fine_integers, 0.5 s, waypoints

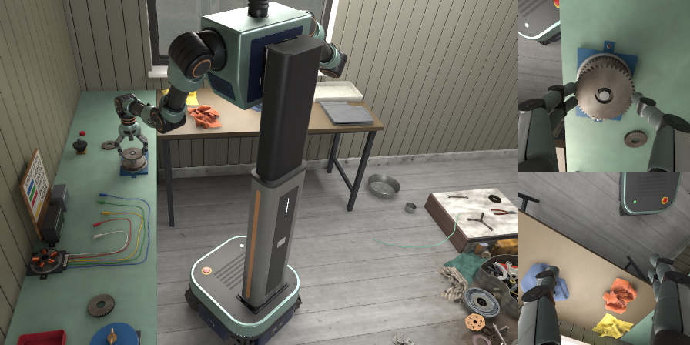R 353 -379 270, 0 0 -100, 0 100 0, 126, tips 0 -75 146, 12 74 147, -12 74 147. L 540 205 86, 0 0 -100, 50 87 0, 78, tips 0 50 145, 12 -46 147, -12 -45 147. Base. Camera -788 906 1123, 51 -60 -61, -72 -69 8
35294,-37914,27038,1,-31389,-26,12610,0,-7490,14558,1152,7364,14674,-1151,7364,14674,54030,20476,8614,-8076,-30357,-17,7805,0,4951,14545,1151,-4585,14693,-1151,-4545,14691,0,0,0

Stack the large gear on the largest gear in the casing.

35270,-37936,27041,3,-31402,-13,12610,0,-7487,14560,1152,7360,14675,-1151,7360,14675,54005,20469,5229,-8073,-30344,-25,6361,0,3417,14510,1151,-3294,14628,-1151,-3256,14623,-4,3,0
